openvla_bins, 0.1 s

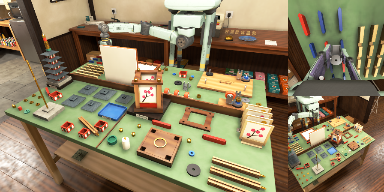R -300 -322 1540, 5 83 56, -54 50 -68, 30. Base. Camera 642, -5 -83 -56

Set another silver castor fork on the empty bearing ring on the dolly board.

128 124 126 128 128 128 44 128 128 128
